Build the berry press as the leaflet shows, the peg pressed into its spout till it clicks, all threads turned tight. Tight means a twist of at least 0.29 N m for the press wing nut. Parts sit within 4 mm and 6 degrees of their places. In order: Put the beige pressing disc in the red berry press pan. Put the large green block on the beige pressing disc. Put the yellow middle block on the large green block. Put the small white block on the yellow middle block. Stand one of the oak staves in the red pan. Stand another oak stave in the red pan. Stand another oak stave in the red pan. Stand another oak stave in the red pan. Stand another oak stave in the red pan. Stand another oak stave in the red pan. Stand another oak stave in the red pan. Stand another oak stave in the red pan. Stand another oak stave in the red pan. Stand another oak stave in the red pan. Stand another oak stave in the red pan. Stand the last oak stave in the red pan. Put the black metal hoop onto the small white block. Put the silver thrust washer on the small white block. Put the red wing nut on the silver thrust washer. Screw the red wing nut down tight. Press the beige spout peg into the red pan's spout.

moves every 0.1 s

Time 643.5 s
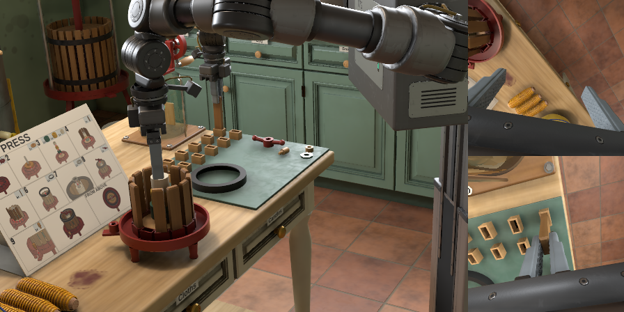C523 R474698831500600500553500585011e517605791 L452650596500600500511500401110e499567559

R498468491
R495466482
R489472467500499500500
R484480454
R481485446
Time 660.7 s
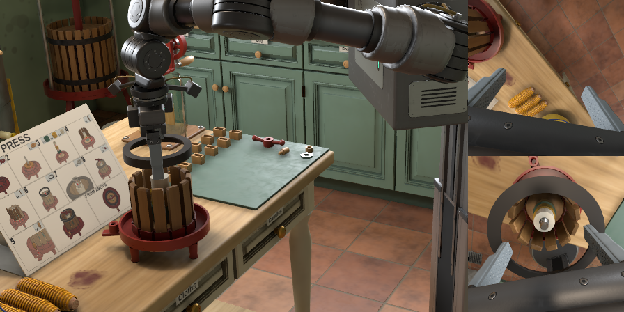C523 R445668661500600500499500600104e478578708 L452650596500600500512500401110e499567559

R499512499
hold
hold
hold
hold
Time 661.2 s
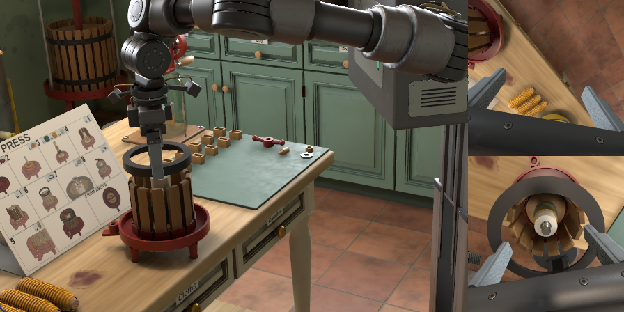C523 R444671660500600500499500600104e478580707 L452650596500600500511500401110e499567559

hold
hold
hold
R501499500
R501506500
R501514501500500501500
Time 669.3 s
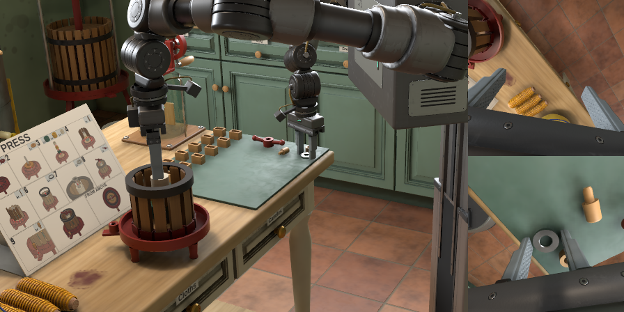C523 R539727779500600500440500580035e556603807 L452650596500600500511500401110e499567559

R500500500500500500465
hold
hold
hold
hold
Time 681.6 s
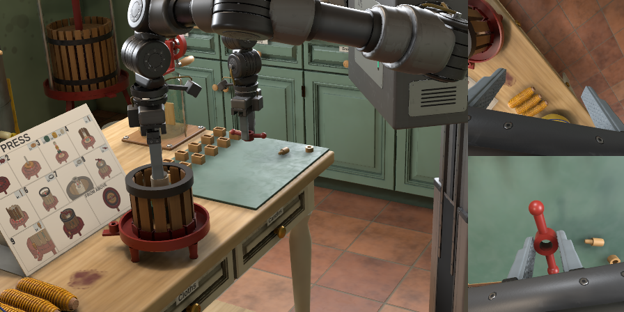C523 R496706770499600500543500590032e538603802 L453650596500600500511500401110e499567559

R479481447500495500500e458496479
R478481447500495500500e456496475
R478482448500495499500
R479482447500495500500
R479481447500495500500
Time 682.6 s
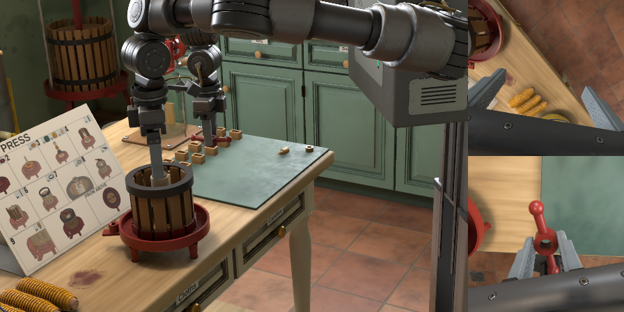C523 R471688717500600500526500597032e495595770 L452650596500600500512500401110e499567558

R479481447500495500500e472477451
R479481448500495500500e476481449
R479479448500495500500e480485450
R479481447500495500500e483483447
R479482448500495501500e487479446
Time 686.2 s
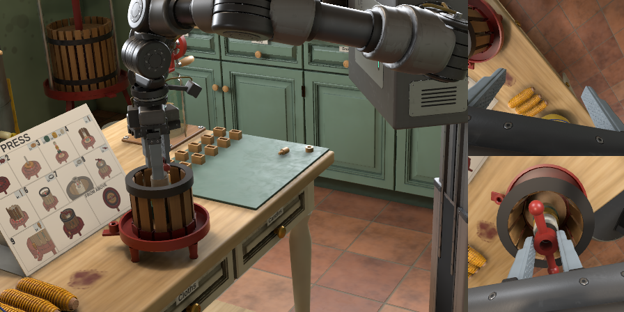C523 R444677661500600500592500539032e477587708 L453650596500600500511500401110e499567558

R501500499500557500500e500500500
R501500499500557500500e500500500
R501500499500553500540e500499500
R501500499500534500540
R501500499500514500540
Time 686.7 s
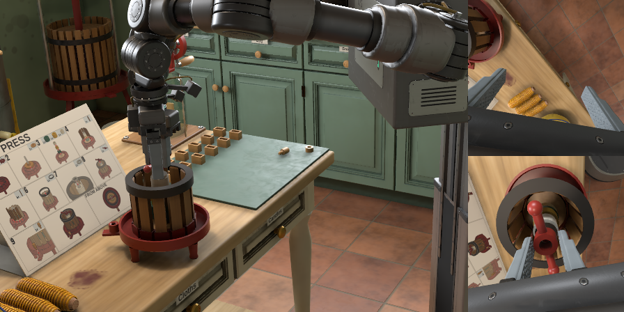C523 R445677660500600500588500453043e477587708 L452650596500600500511500401110e499567558

R500500500500503500540
R500500501500500500540
R500500501500500500539
hold
hold
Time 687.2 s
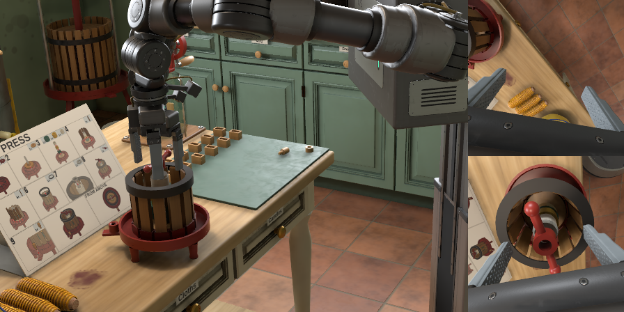C523 R445677660500600500587500451110e477587708 L453650596500600500512500401110e499567558

hold
hold
R502500501
R511499505500498500500
R523499510500497500500
R532499509500495500500e500488520
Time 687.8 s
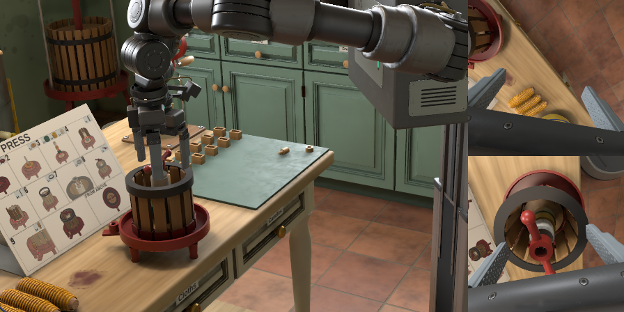C523 R449677662500600500588500453110e476587712 L452650596500600500511500401110e499567559

R537500505500494500500e501486513
R536500499500494500500e501490506
R532501494500494499500
R525500487500494499500
R519500481500494499500
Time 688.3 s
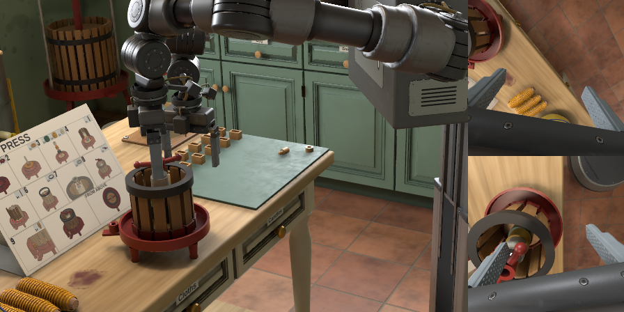C523 R465677660500600500593500462110e477583714 L452650596500600500512500401110e499567559

R511500475500493500500
R502500473500493500500
R491500476500493500500
R482501481500494500500
R476501490500494500500
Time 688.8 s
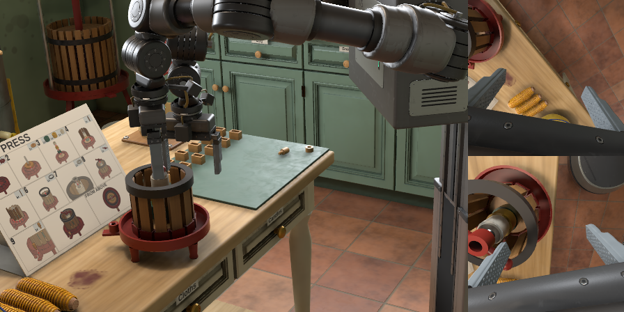C523 R464678649500600501596500473110e477584703 L453650596500600500511500401110e499567559

R472501498499493500500
R472500509499493500500
R475500518500494501500
R482500526500494501500
R490500531500494500500
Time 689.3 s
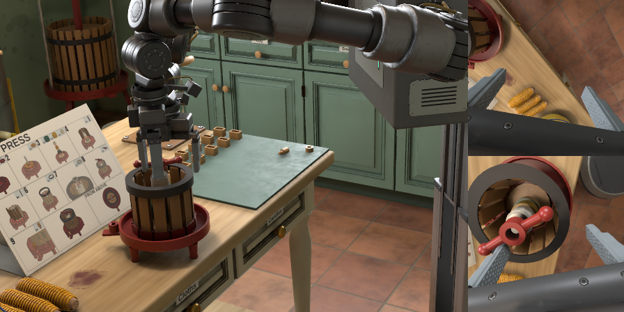C523 R452678654500600500599500484110e477584705 L453650596500600500511500401110e499567558

R500500533500494500500
R509501532500494501500
R518501526500494501500
R524500519500494500500
R528499509501494499500
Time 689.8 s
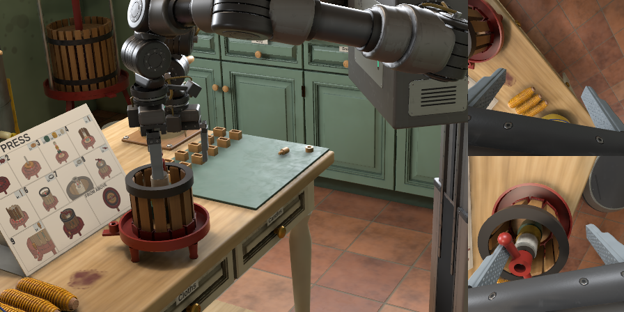C523 R457678668499600499600501495110e477582720 L452650596500600500511500401110e499567558

R529500500501494499500
R526500490500494500500
R521500482500494500500
R512500476500494499500e501497476
R503500473500493499500e501498474
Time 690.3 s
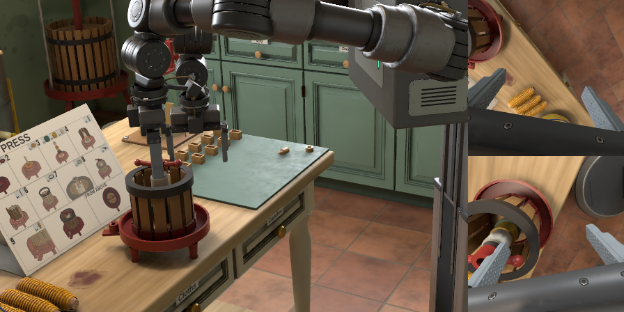C523 R468678662500600500600500505110e477582716 L453650596500600500511500401110e499567559

R491500475500493500500e501501477
R483500479500493500500e501502480
R476501488500494500500e502499483
R474500495500494500500e501500491
R481500499e501499494
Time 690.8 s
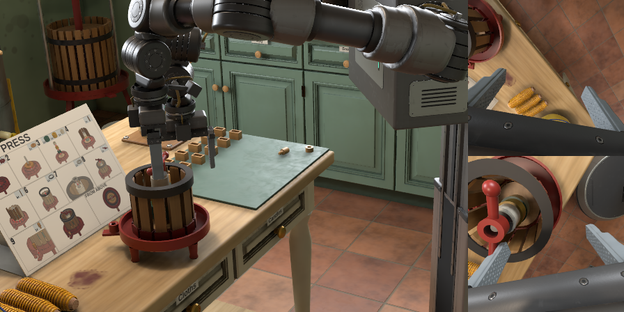C523 R459679654501600500599499517110e477582706 L453650596500600500511500401110e499567559

Re500500499
R498500500
hold
hold
R490500508500497500500
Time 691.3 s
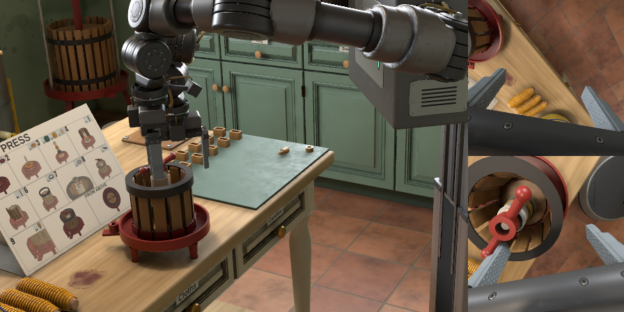C523 R457679654500600500598499518110e477582705 L453650596500600500512500401110e499567558

R480500516500495500500
R478501525500494501500
R485501530500494501500
R496501533500494500500
R506500532500494500500
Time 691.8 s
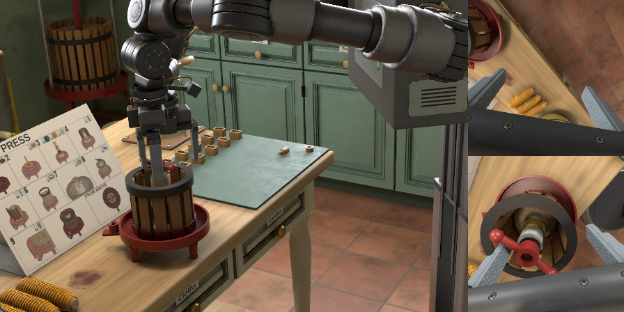C523 R451679668500600500596500529110e477581714 L452650596500600500511500401110e499567558

R515500527500494500500
R522500520500494500500e502493524
R526500511500494500500e502493515
R528500502500494500500
R526500492500494500500
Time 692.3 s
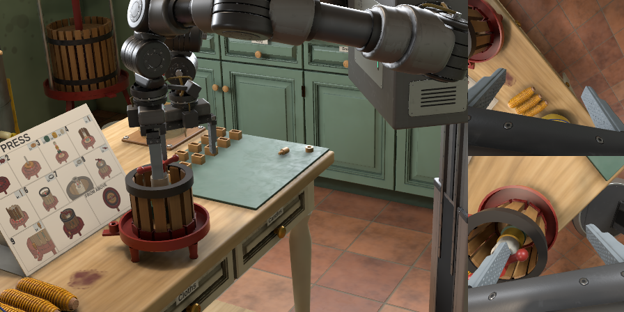C523 R463679674500600500592500539110e478579725 L452650596500600500511500401110e499567559

R521500484500494500500
R513500477500494499500
R504500473500493499500
R493501473500493500500
R484501477500493500500
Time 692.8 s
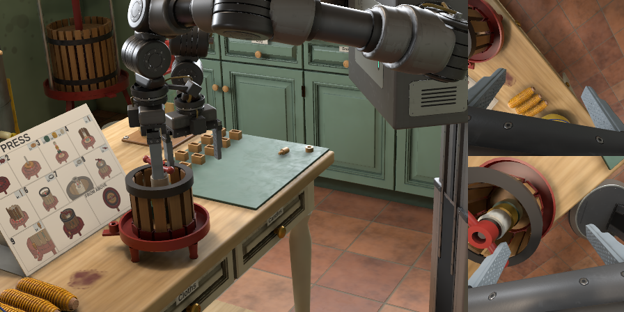C523 R464680662500600500587500549110e477579715 L453650596500600500511500401110e499567559

R476500485500493500500
R471500493500493500500
R469500503499494500500
R471500512499494500500e500498502
R476500522500494501500
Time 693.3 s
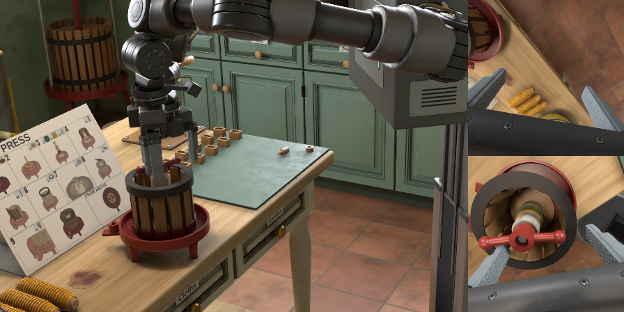C523 R451680663501600500581499559110e477580710 L453650596500600500512500401110e499567558

R482500528500494501500
R492500531500494501500
R501501532500494501500
R512501528500494501500
R519500522500495500500
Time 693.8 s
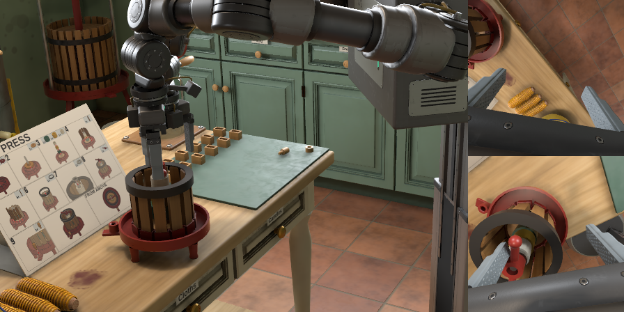C523 R451680677500600500574500567110e478578722 L452650596500600500512500401110e499567558

R525500513500494500500
R527500504500494500500e502494508
R526500493500494500500
R521500484500494500500
R514500477500493499500
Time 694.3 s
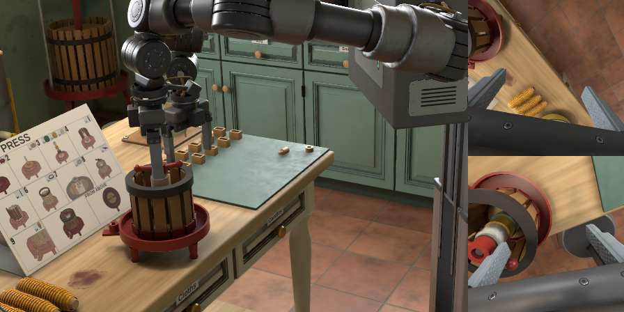C523 R462680675499600500567500575110e479576725 L452650596500600500511500401110e499567559

R505500473500493499500
R494500473500494500500
R485501476500494500500
R477501482500493500500
R471500489500493500500
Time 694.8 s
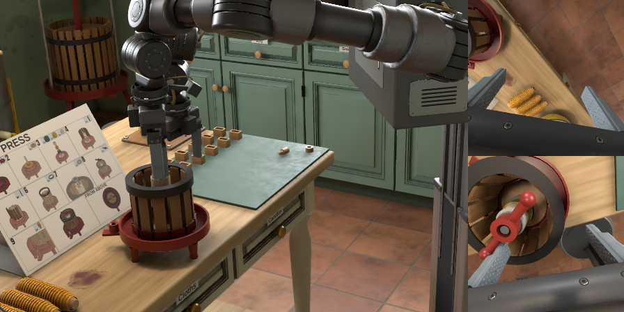C523 R456681665500600500558499582110e478578713 L453650596500600500511500401110e499567559

R468500499500493500500
R469500508499494500500e499506500
R477500513499496501500e498508507
R486500512500497501500
R495500500
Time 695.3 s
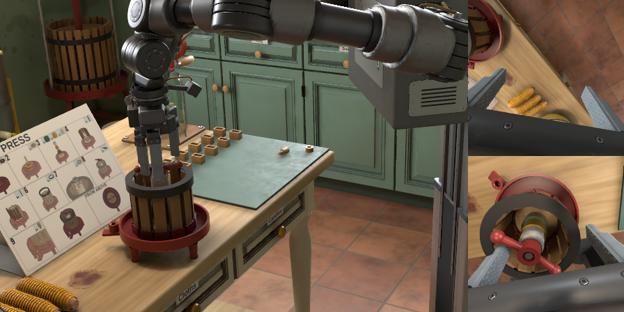C523 R445681669500600500550500587110e477581712 L452650596500600500512500401110e499567558

R501500487500500500460
R503500478500501500460
R501500478500500501460
R500500486
R500500495500500500500
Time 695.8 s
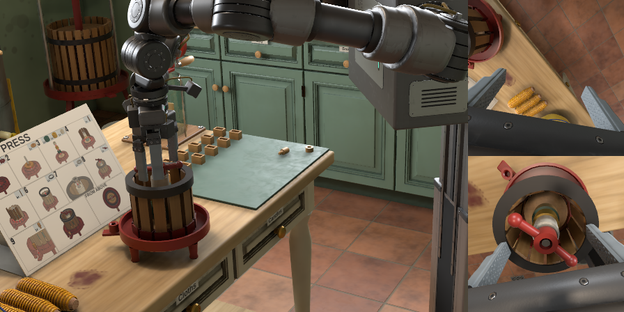C523 R445681660500600500550500586106e477582705 L453650595500600500512500401110e499567559

R500500500
R500500501500500500460
R500500500500500500468
hold
hold
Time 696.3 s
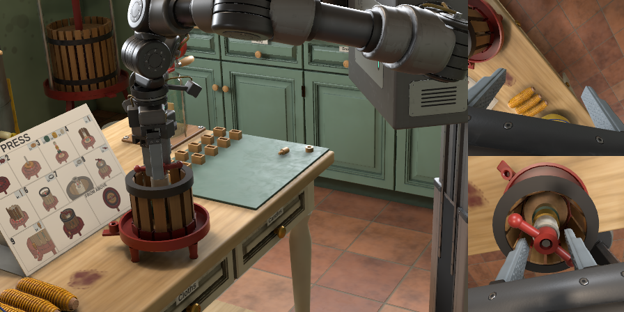C523 R445681660500600500550500586053e477582705 L453650596500600500511500401110e499567559

hold
hold
R500500500500500500460
R500500500500500500460
R501500500500500500461
hold
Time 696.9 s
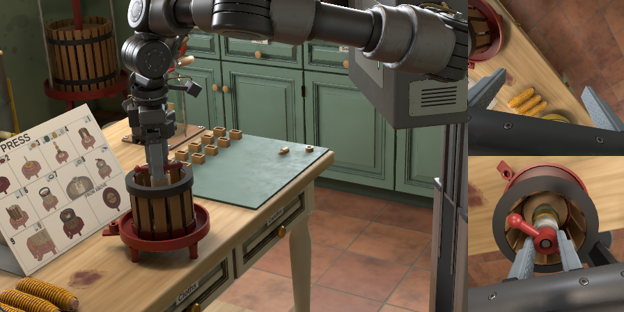C523 R445681660500600500550500586031e477582705 L453650596500600500511500401110e499567559

R500500500500505500500
R500500500500515500500
R500500500500523500500
R500500500500526500500
R500500500500526500500
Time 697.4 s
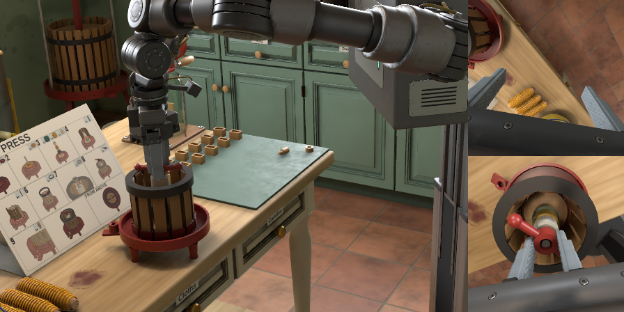C523 R445681660500600500571500570031e477584706 L453650596500600500511500401110e499567559

R500500500500526500500
R500500500500521500500
R500500499500512500500
hold
hold
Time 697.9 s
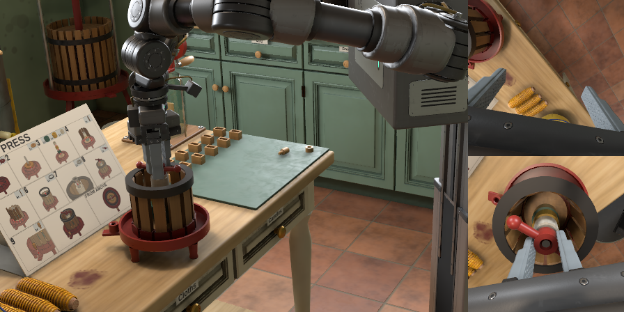C523 R444681661500600500587500549031e477586706 L453650596500600500511500401110e499567559

R501500499500501500500
R501500499500500500519
hold
hold
hold
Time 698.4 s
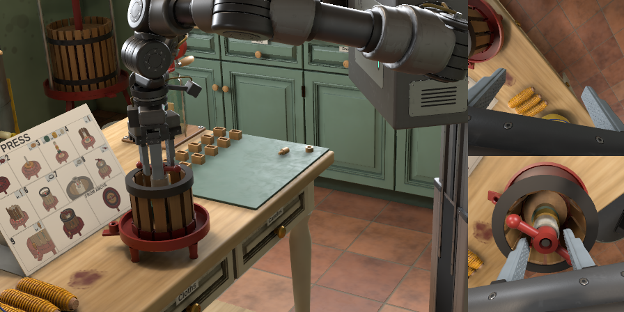C523 R445681660500600500587500549050e477586706 L453650596500600500511500401110e499567559

R500498501
R500489501
R501479502499500500485e502481505
R505475508499501500500e501480515
R510478516498504499500e500485526
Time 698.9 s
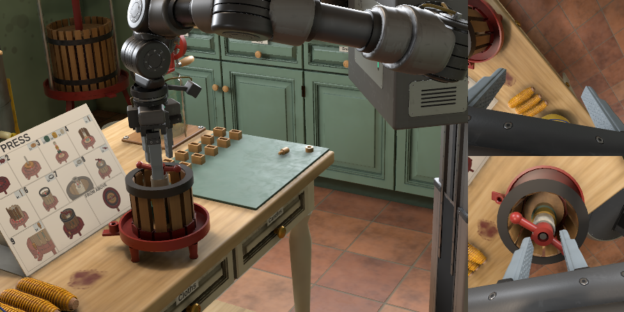C523 R446673662500600499588500548035e477581709 L452650596500600500511500401110e499567559

R517492528495508497500e499496546
R523506539493511496500
R527515546492513496500
R528517547492513496500
R529518547492513496500
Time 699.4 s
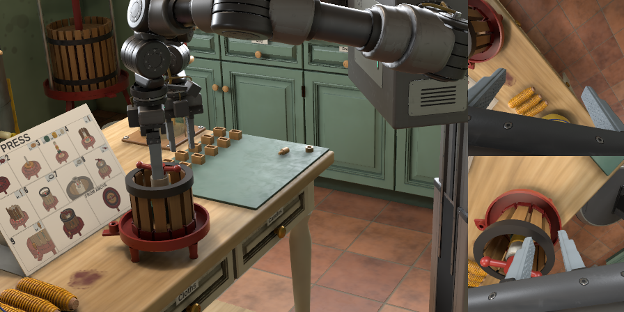C523 R459677682504599486596501530035e480584739 L452650596500600500511500401110e499567558

R528517545492513497500
R528518545491514497500e527519568
R528518546491514497500e533518566
R528518547491513498500e539519563
R527517546491513499500e544517560
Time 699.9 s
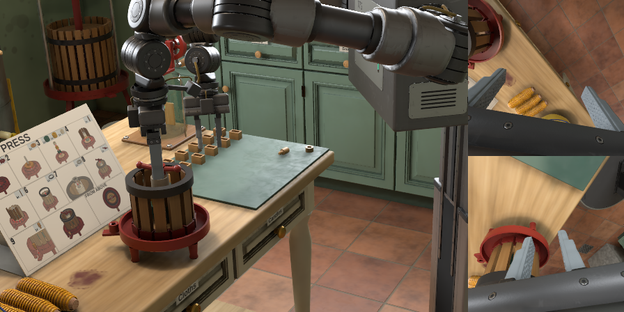C523 R474686704501596471600500506035e496594772 L452650596500600500511500401110e499567559

R527517546491513499500
R527518546492513499500
R527518546492513500500
R526517546491513501500
R526517547491513501500
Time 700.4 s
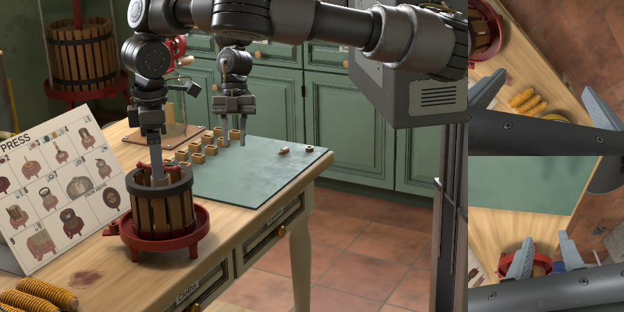C523 R489695727493590457599500483035e525601796 L452650596500600500512500401110e499567558

R526517548491513501500
R526517547491513502500
R526517547492514502500
R525516547492514503500
R525517547492513503500
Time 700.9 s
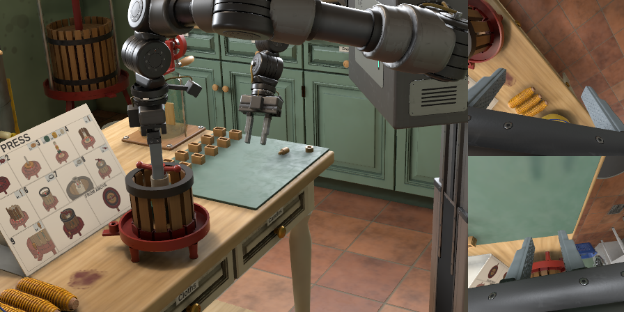C523 R503704751478582448592500460035e555601807 L453650596500600500512500401110e499567558

R526517548492513504500
R525517547492514504500
R525517548492514504500e509497502
R524517548493513505500e497501500
R523516546493513505500
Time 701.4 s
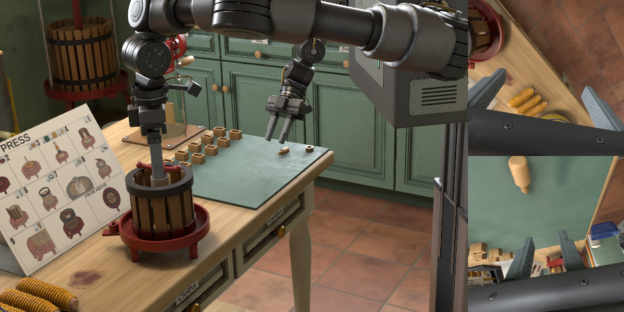C523 R517713774459573445580500440035e564599808 L453650596500600500512500401110e499567558

R521515543494512505500
R517511534495509504500e484525495
R511507522497506503500e491523496
R505504510498504502500e499513497
hold
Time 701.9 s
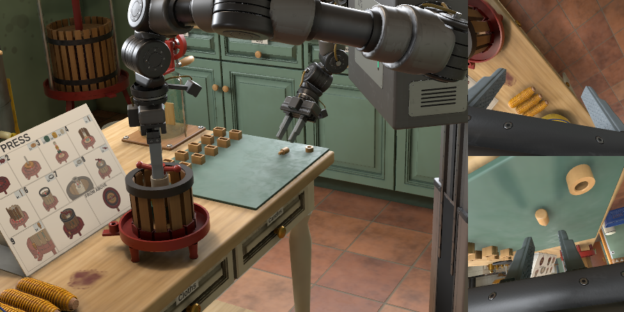C523 R523717787449567446572500431035e558608807 L452650596500600500511500401110e499567559

R501500500
hold
R500500500
R500505499
R500515499
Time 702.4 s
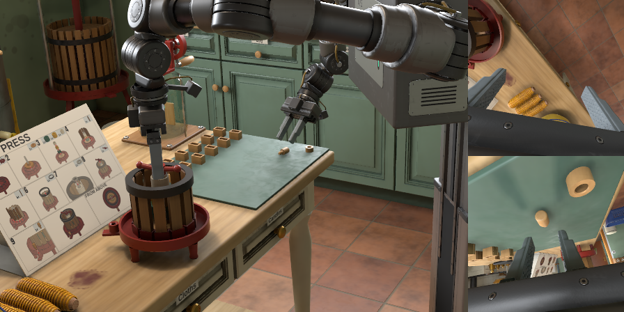C523 R524718787449567446572500431035e558609806 L453650596500600500511500401110e499567558

R501521499
R501521499
R500515500
R500507500
hold
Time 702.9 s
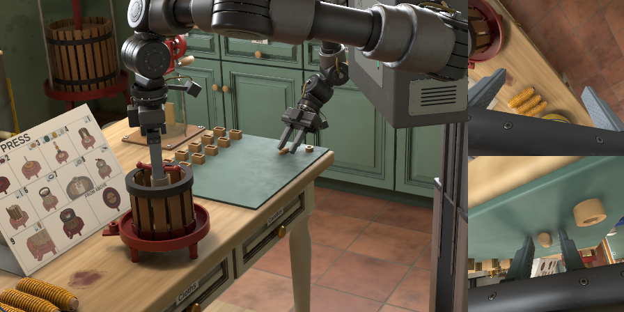C523 R524726787449567446572500431035e556619804 L452650596500600500511500401110e499567558

hold
R500500500500501500465
R500500500
R500500500500500500500
hold
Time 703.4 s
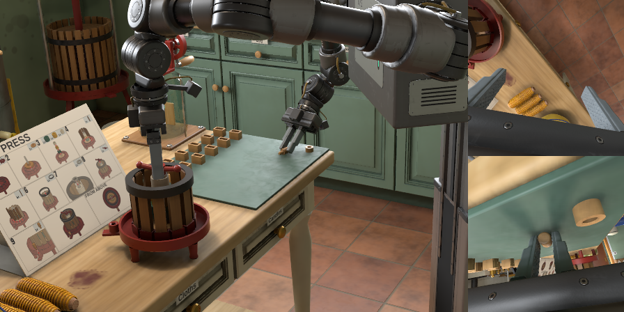C523 R524726787448567447572500431017e556619804 L453650596500600500511500401110e499567558

hold
hold
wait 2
R499490499
R498479498500499500500
R496470493502495499500
